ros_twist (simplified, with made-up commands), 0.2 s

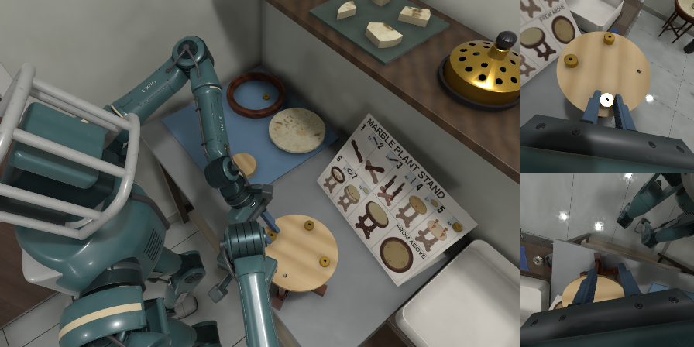R 306 -179 283, -1 -1 -100, -75 67 0, 38. L 395 -70 235, 40 -52 -76, -79 -61 0, 24. Base. Camera 257 -426 1073, 17 53 -83, 95 -31 -1

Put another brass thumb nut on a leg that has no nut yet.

right_twist: {linear: {x: 0.000, y: 0.000, z: 0.000}, angular: {x: 0.00, y: 0.00, z: 0.00}}
right_gripper: {position: 0.038}
left_twist: {linear: {x: 0.000, y: 0.000, z: 0.000}, angular: {x: 0.00, y: 0.00, z: 0.00}}
left_gripper: {position: 0.038}
cmd_vel: {linear: {x: 0.000, y: 0.000}, angular: {z: 0.00}}
